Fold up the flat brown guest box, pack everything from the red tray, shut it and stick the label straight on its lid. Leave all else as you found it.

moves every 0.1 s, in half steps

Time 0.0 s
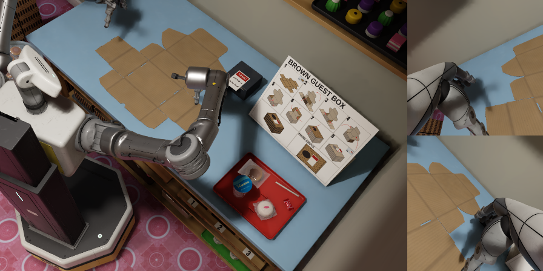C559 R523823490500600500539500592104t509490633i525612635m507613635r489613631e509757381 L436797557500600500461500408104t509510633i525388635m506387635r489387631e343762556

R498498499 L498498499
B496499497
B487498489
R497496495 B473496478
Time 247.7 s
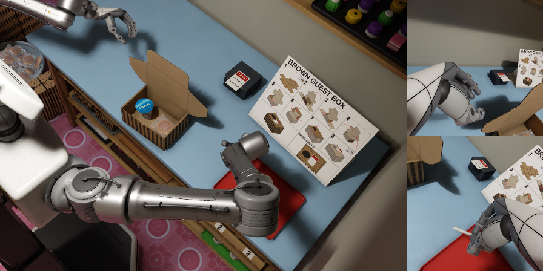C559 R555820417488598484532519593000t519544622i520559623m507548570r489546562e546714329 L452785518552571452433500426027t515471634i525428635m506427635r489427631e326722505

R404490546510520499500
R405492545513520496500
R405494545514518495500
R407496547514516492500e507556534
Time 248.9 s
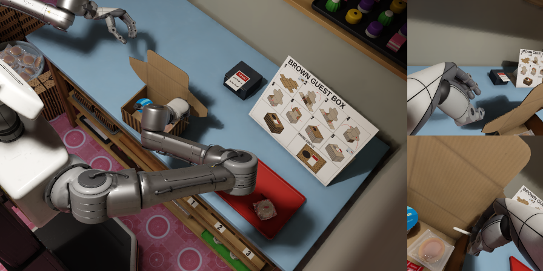C559 R498817455510598515563482576000t519544622i520559623m507548570r489546562e543749367 L452786518552571452433500426027t515471634i525428635m506427635r489427631e326722505

R423504564512512486500e444548616
R448536546507508490500e449552580
R472570526504504493500e460558543
R491584508e471560513
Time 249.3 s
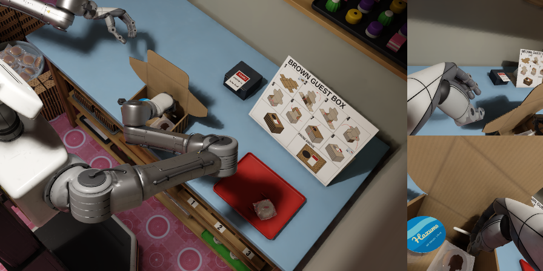C559 R489827465518597519566474571000t519544622i520559623m507548570r489546562e532760384 L452785518552571452433500426027t515471634i525428635m506427635r489427631e326722505

R500582500e479548504
R504572496
R503558497500500500500
R501540499
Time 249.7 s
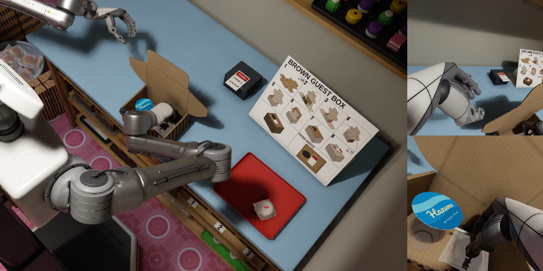C559 R489841465518597518566474571000t519544622i520559623m507548570r489546562e529770384 L452785518552571452433500426027t515471634i525428635m506427635r489427631e326722505

R500528497
R500514497
hold
hold
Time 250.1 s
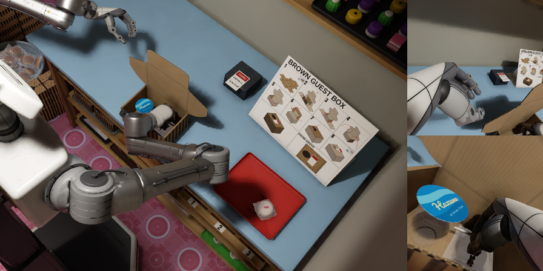C559 R489843465518597519566474571000t519545622i520559624m507548570r489546562e528772384 L452785518552571452433500426027t515471634i525428635m506427635r489427631e326722505

hold
Rt500502500i500498499
Rt500500501i500499500
Rt500499500i500501500
hold
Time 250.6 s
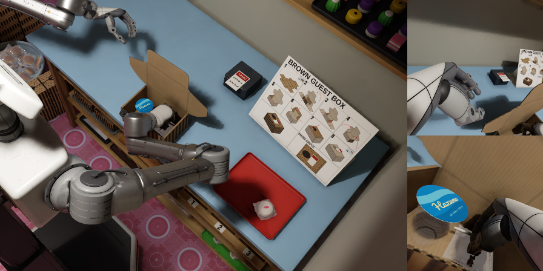C559 R489843465518597519566474571000t519544622i520560624m507548570r489546562e528772384 L452785518552571452433500426027t515471634i525428635m506427635r489427631e326722506

Rt500498500i500501500
R502502496t500497500i500501500
Rt499493501i500505500
Rt498489501i499508500m500499505r500499505
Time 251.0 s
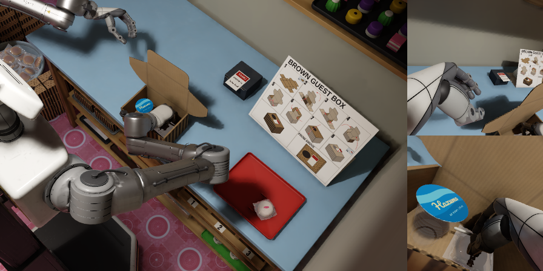C559 R489843465518597519566474571000t519543621i520564624m507548570r489546562e528772384 L452785518552571452433500426027t515471634i525428635m506427635r489427631e326722505

Rt498487502i499506500m500499507r500498507
Rt498487502i499502500m500499508r500498507
R500496494t498489502r500499505e501492504
R500486494m499500503e504486504
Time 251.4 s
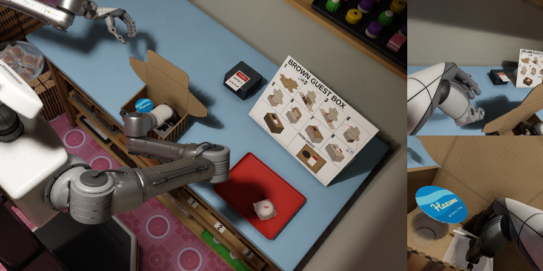C559 R489843465518597519566474571009t517531622i518567624m507547579r489543570e528771384 L452785518552571452433500426027t515471634i525428635m506427635r489427631e326722505

R500472497t499493502e506484503
R500458497t500501501e508478503
R499446496t501505500e511472503
R499440496t501506500e513464505
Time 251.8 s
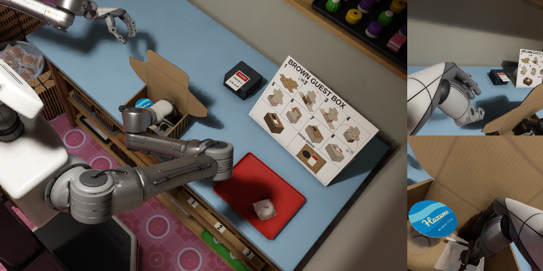C559 R489834464518597519566474571010t516531623i519567624m506547579r489543571e530767384 L452785518552571452433500426027t515471634i525428635m506427635r489427631e326722505

R499430496t501505499e513460505
R499422496m500500501e514458503
R499436496e511464503
R500468497
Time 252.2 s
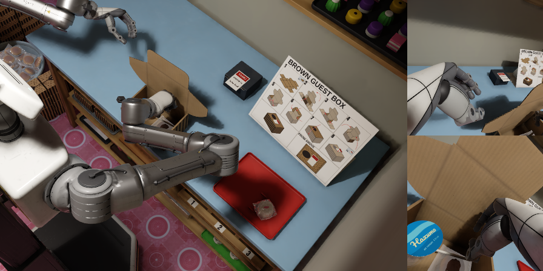C559 R489820464518597519566474571006t517535622i519568624m506546580r489543571e533759385 L452785518552571452433500426027t515471634i525428635m506427635r489427631e326722505

hold
hold
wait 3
R502498496
hold
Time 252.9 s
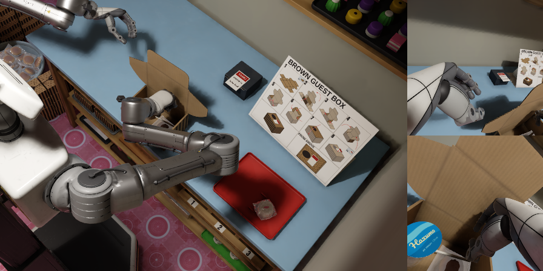C559 R489820464518597519566474571006t517535622i519568624m506546580r489543571e533758385 L452785518552571452433500426027t515471634i525428635m506427635r489427631e326722505

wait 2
Rt500499501i500501502m500501501
Rt498492507i499511508m500499510r500499506
Rt495476512i499526512m499513534r499502528
Rt493463510i502537508m498544550r498530554
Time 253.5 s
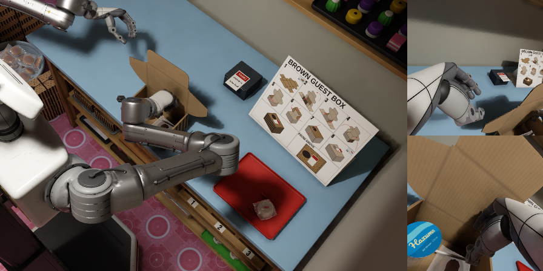C559 R489820464518597519566474571034t514519632i517588635m505551605r489542590e533758385 L452785518552571452433500426027t515471634i525428635m506427635r489427631e326722505

Rt494466504i506531502m500558542r498560552
Rm501545519r500560529
Rt499491498i505507499m502524502r501541505
Rm501513499r501518498
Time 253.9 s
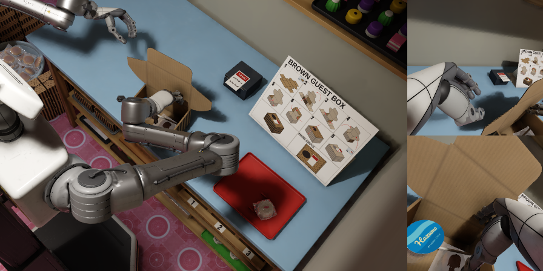C559 R489820464518597519566474571101t509492633i524611635m506606635r488608632e533758385 L452785518552571452433500426027t515471634i525428635m506427635r489427631e326722505

hold
Rt500499500
R501490477500502500500t501505500i500497500m500494500r500495500
R501476439497504500500t501507500i500493500m500490500
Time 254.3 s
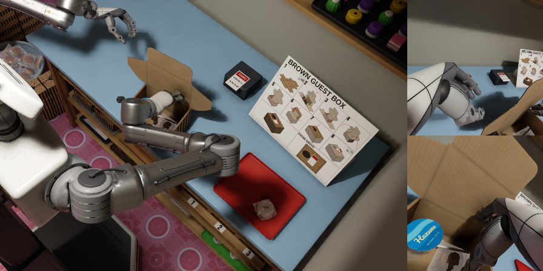C559 R489819461518597518566474570099t509494634i525609635m507609635r488610631e533758384 L452786518552571452433500426027t515471634i525428635m506427635r489427631e326722505

R517474416496506501500t501506500i500495500m500494500r500494500e528486451
R547484415496506501500t501505500i500495500m500496500r500494500e538478429
R573500423494506503500t500504501i500498500e541474409
R586510431493506504500t500511501i500494501m500496500r500497500e540468399
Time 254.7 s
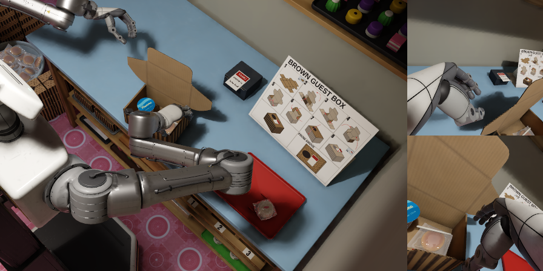C559 R500817444517598514570478568086t510500634i525603635m507603635r488603631e541754369 L452785518552571452433500426027t515471634i525428635m506427635r489427631e326722505

R588514436496506504500t500501500i500498500m500498500e534466396
R588512439496504504500t500505500i500497500e527466395
R588512436496504504500t499496499i500501499e519464397
R586510433497504506500i500501500e513460394
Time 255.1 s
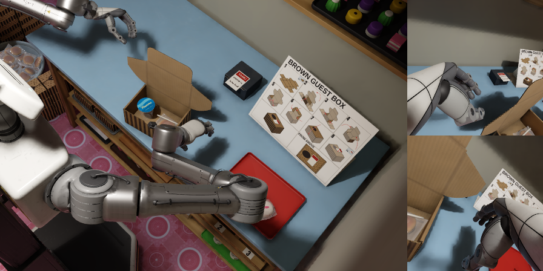C559 R519820431514598510572482567081t511503634i525601635m507601635r488602631e547747347 L452785518552571452433500426027t515471634i525428635m506427635r489427631e326722505

R584508432497504506500i500501500e506458398
R583506431497504506500e499460402
R582504429497504506500e493458405
R582504426497504506500e490460413
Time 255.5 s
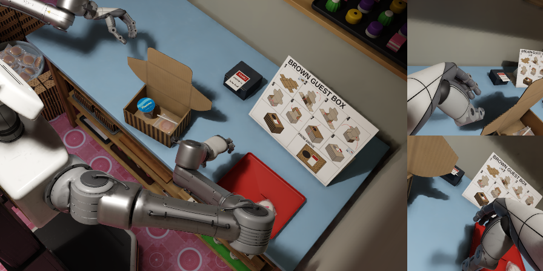C559 R536821416510599508575487565084t511501633i525601635m507601635r488602631e547738325 L452785518552571452433500426027t515471634i525428635m506427635r489427631e326722505

R580504428497504506500e486458417
R582508429496504507500e481466430
R583508431496504507500e481468436
R584510432496504504500e482474448
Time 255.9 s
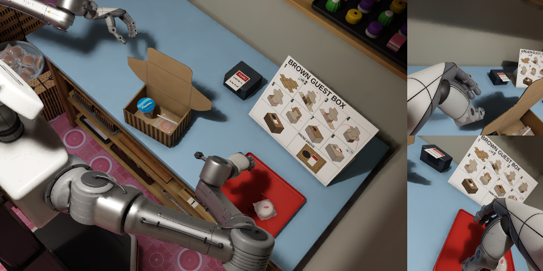C559 R554823401506600504577493564084t511501633i525601635m507601635r488602631e543730308 L452785518552571452433500426027t515471634i525428635m506427635r489427631e326722505

R583512433497504503500e483478458
R584512435497502506500e484482466
R581510438497502506500e488480476
R576510440497504503500
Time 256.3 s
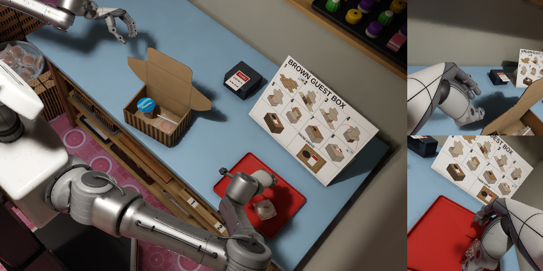C559 R572826388502600502578498562084t511501633i525601635m507601635r488602631e539725300 L452785518552571453433500426027t515471634i525428635m506427635r489427631e326722506

R564508448497504503500
R554506455
R536502469499502501500
hold
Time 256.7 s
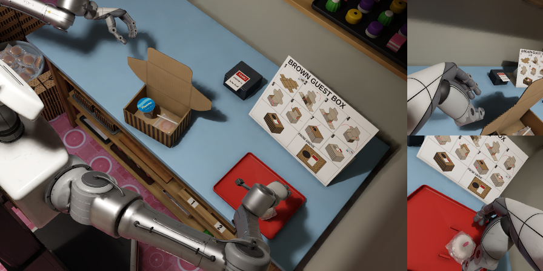C559 R582828379500600500579500561084t511501633i525601635m507601635r488602631e538723297 L453785517552571453433500426027t515471634i525428635m506427635r489427631e326722506

R502496496
hold
hold
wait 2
R496498501
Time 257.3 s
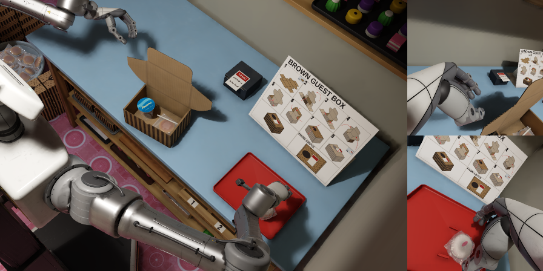C559 R582828379500600500579500561084t511501633i525601635m507601635r488602631e538723297 L453785518552571452433500426027t515471634i525428635m506427635r489427631e326722506

hold
hold
hold
R500532500503504497500
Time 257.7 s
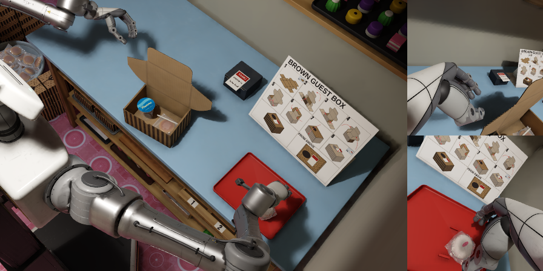C559 R581828380500600500579500561084t511501633i525601635m507601635r488602631e538723297 L452785518552571452433500426027t515471634i525428635m506427635r489427631e326722506

R501566501504506493500
R499574501
R497558500501502499500
R496542498
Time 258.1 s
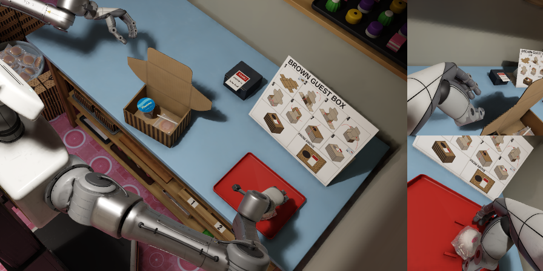C559 R582841380502600502581497559084t510501633i525601635m507601635r488602631e540734300 L453785518552571453433500426027t515471634i525428635m506427635r489427631e326722506

R497528497
R499514499
hold
hold
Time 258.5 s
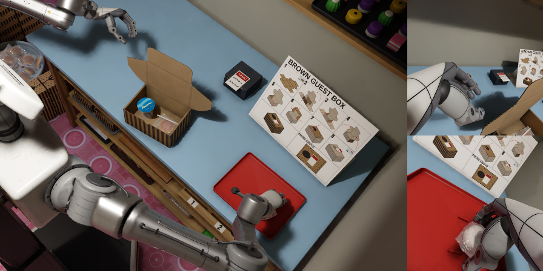C559 R582845380503600502581497558084t511501633i525601635m507601635r488602631e540738300 L452785518552571452433500426027t515471634i525428635m506427635r489427631e326722506

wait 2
Rt501504500i500498500m500498500r500497500
Rt501507500i500495500m500495500r500494500
Ri500495500m500495500
Rt501506500i500495500m500495500r500494500
